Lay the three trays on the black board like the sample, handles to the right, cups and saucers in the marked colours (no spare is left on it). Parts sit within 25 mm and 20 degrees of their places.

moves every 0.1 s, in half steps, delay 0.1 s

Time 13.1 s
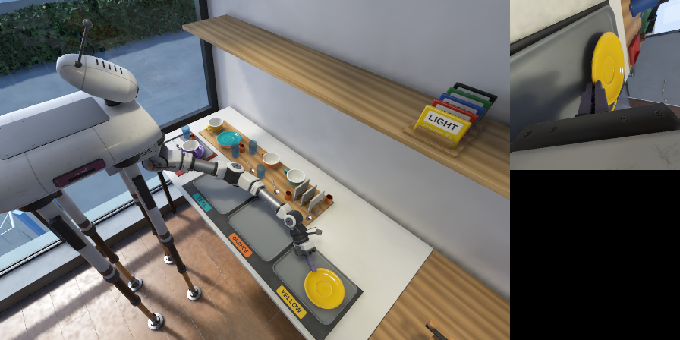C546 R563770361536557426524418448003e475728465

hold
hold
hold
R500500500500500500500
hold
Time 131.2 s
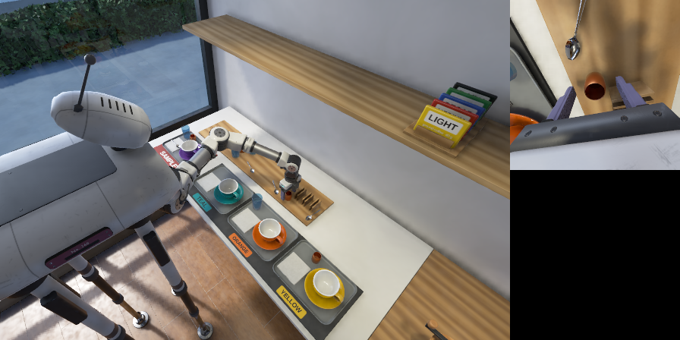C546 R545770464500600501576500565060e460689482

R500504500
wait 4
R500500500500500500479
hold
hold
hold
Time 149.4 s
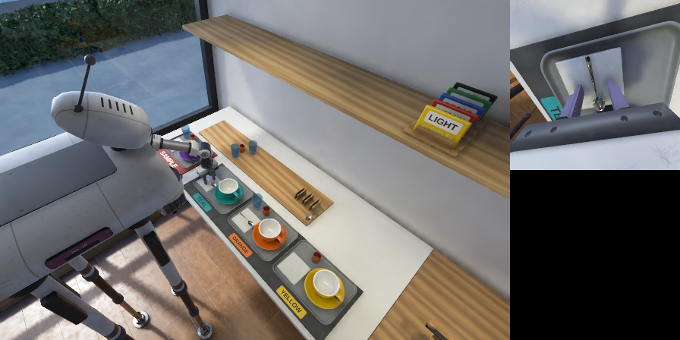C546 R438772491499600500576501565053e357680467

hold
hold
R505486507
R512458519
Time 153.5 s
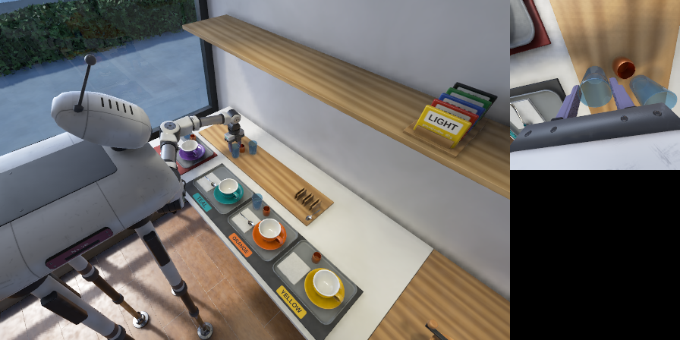C546 R470758545498600501576501565053e399683489

R456468426
R451478417
R448486414
R447498413
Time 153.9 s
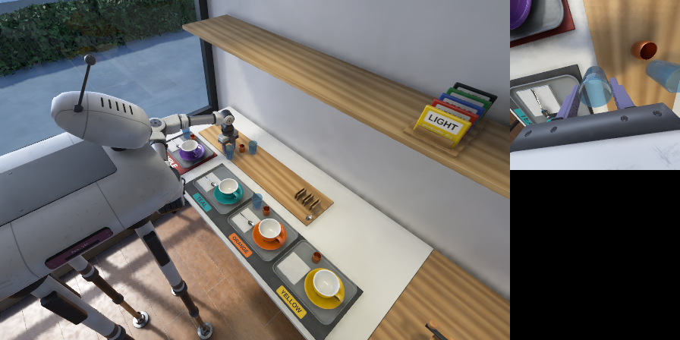C546 R461752529498600502576500565053e382676483

R449508415
R460526433
R475542456
R489542479
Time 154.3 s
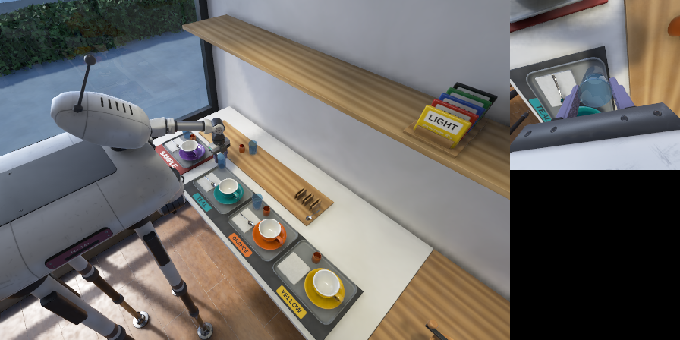C546 R452756513498600501576500565053e371675477

R495530493
R499514499
hold
hold
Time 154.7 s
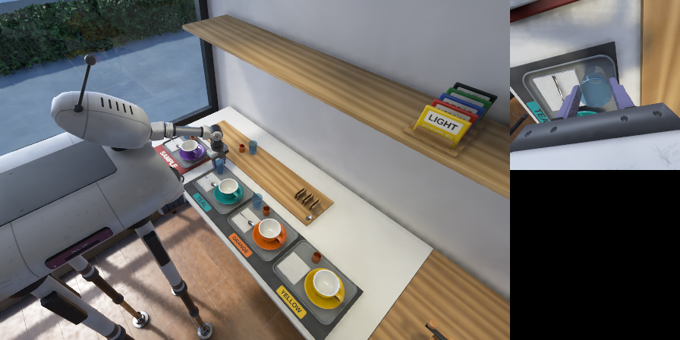C546 R451761511498600501576501565053e371677477

R500502500500500500513
hold
hold
hold
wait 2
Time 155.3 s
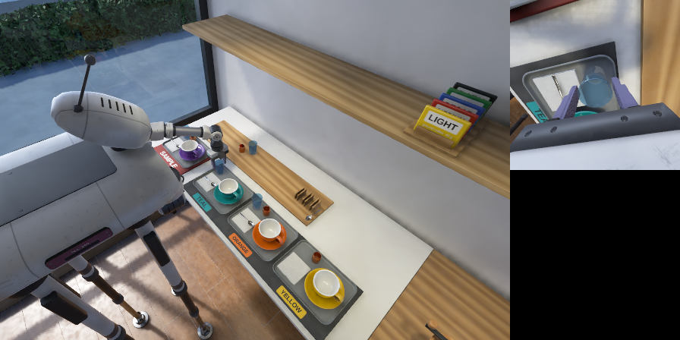C546 R451761511498600501576501565066e371677477

R501482501
R501452501
R502426504
R505412510
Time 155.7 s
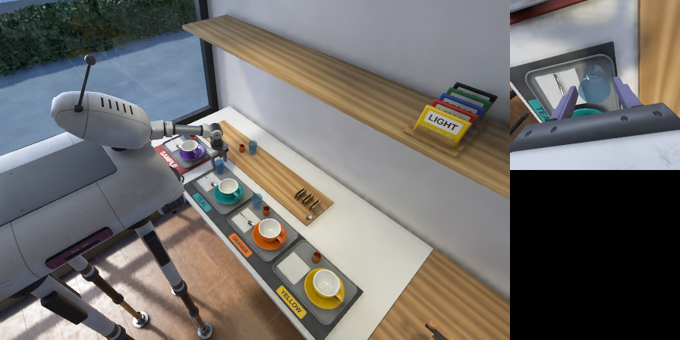C546 R451754511499600501576501565066e371673476

R514422520
R523450534
R534486552
R545512569
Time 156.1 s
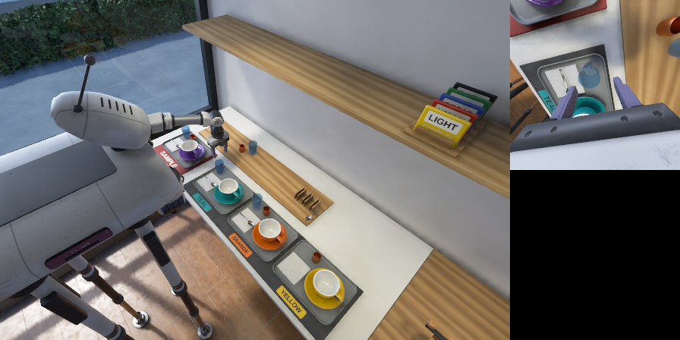C546 R455741517499600501576501565066e376669478

R551530578
R555534583
R556534584
R555536583
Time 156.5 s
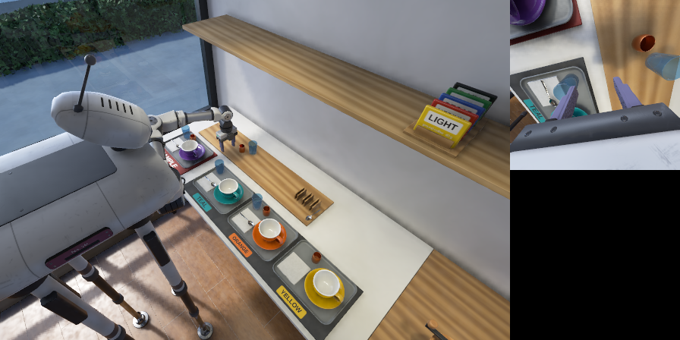C546 R465746534498600500576501565066e393676487

R553536582
R552534580
R545532572
R537526557
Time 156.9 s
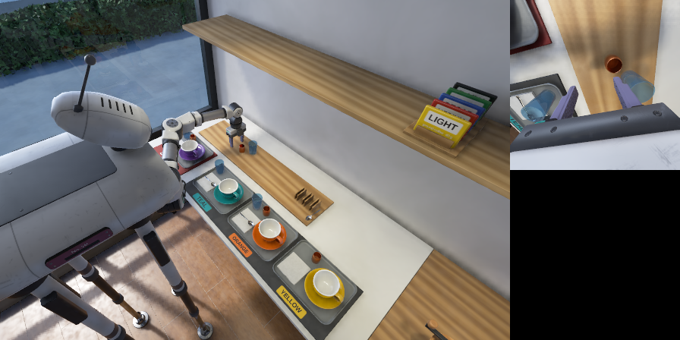C546 R477753552498600500576501565066e413685491

R523518537
R510508516
hold
hold
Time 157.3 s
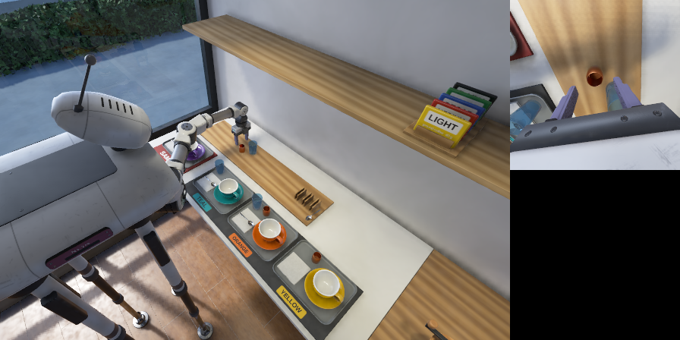C546 R481756558498600501576501565066e421688492

hold
hold
R500522500500500500487
R501546499
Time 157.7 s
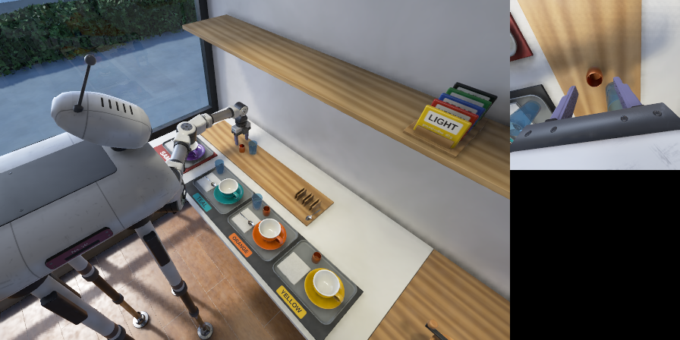C546 R481756558498600502576501565066e420688492

R501556499
R500554500
R500544500
R501532499
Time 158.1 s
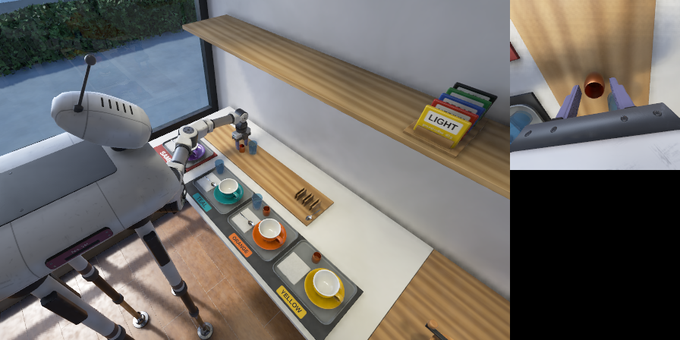C546 R481769558498600501576501565053e421694492

R500516500
hold
hold
hold
R500500500500500500479
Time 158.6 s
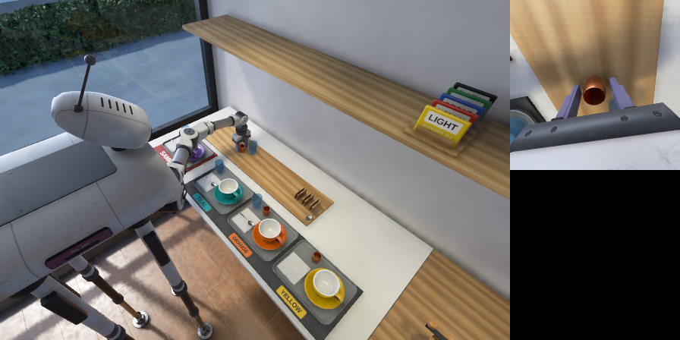C546 R481771558498600501576501565053e421695492

hold
hold
hold
hold
hold
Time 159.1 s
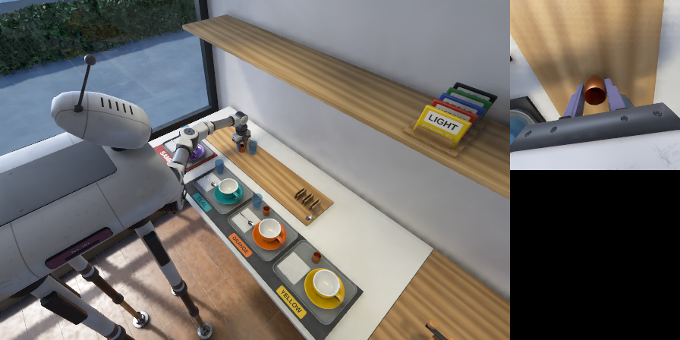C546 R481771558498600501576501565036e421695492

R498486493500502500500
R495460485500506500495
R488442465500512500500
R478442435500516500500
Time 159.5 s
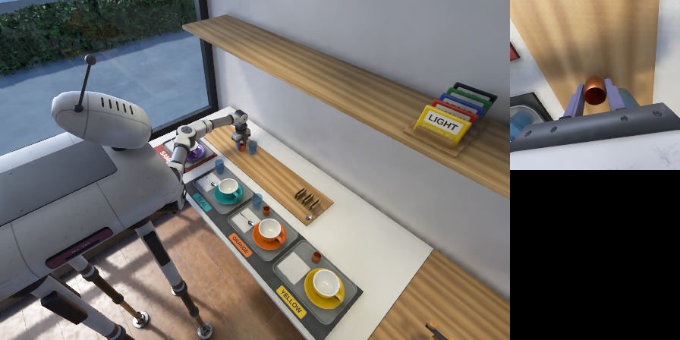C546 R480764554498600502579501561036e416690492

R471452413499516499500
R469456406497518500500
R469458406497518500500
R469460406497518500500
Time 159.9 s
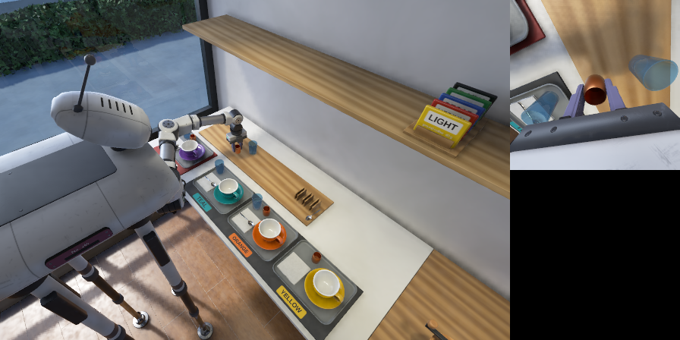C546 R473754535498600502586501550036e397680488

R469462406497518500500
R470460404499518501500
R470462407499516501500
R472464414499516499500
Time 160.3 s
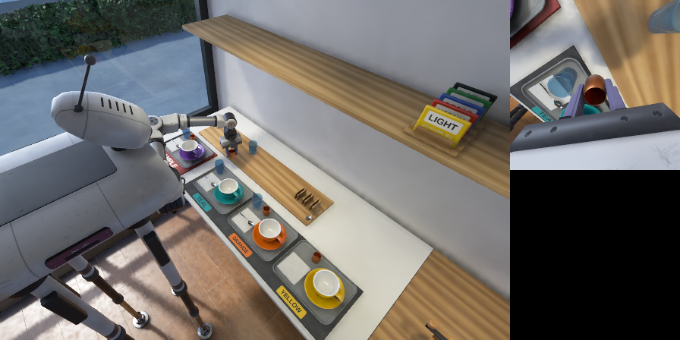C546 R467746514498600502592501539036e384672483

R477488429499514499500
R483524447497512500500
R489560464497514500500
R493586478500516500500
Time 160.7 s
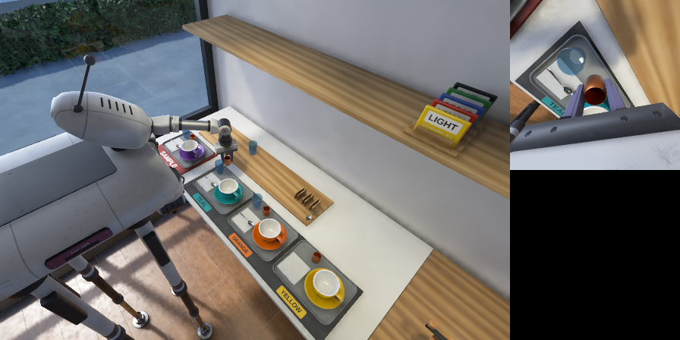C546 R463748503499600501595501530036e378671480

R496594489500516500500
R500586494500514500500
R501568499500510500500
R500546500
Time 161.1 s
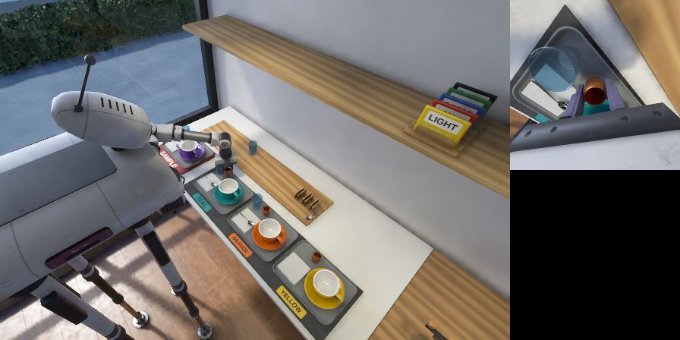C546 R463767500499600500598501519036e378680482

R500524500500502500500
R500508500
hold
hold
R500502500500500500532
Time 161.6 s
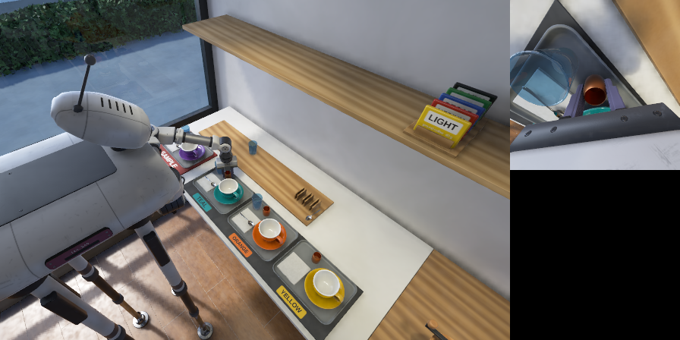C546 R463771500499600500598501518036e379684482

hold
hold
hold
hold
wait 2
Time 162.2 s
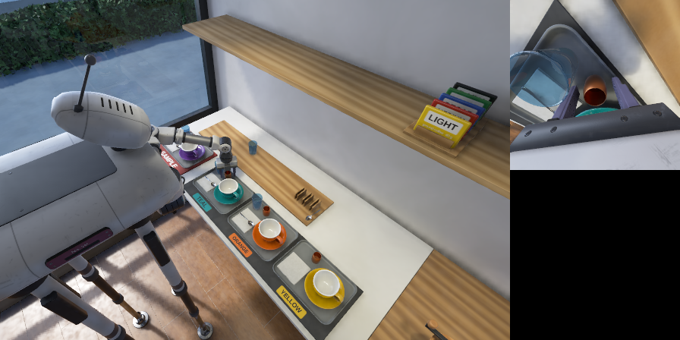C546 R463772500499600500598501518068e379684482

hold
R499480501
R499448501
R500418500
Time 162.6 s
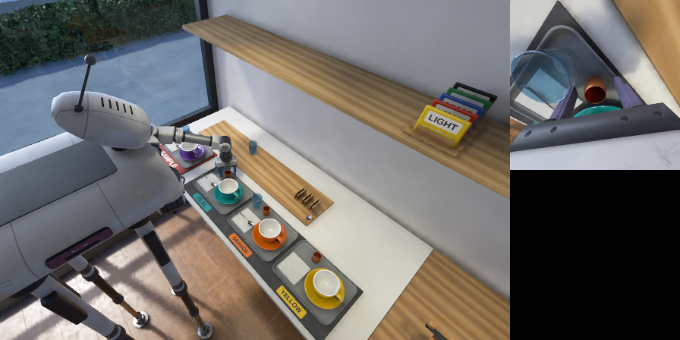C546 R462766501499600500598501518068e378681482

R501400501
R503390503
R503388505
R506392511
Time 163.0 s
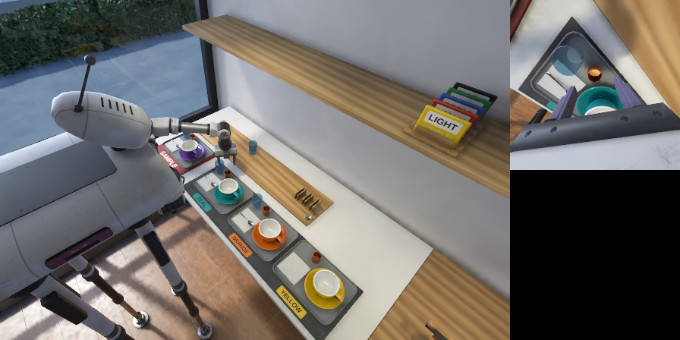C546 R463743501499600501598501518068e377669478

R512402516
R522434530500504500500
R531474546500508500500
R542508564500514500500
